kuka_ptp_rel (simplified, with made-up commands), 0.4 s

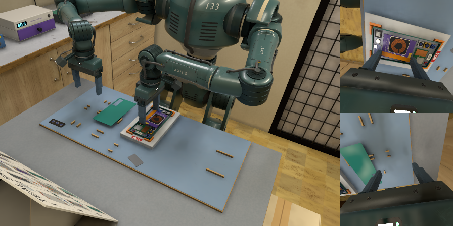R joints 68 64 -72 121 -98 94 54, 380 -264 70, 0 0 -100, 2 -100 0, 84. L joints 79 13 -91 105 79 -90 2, 360 -22 43, 1 0 -100, 100 0 1, 78. Torso joints 438. Base. Camera 996 342 616, -72 -33 -61, -46 88 8

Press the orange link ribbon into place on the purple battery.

R: PTP_REL {A1 0.01, A2 0.01, A3 0.01, A4 0.07, A5 0.00, A6 0.02, A7 0.06}
L: PTP_REL {A1 0.50, A2 0.02, A3 0.58, A4 0.32, A5 0.63, A6 -0.57, A7 0.19}
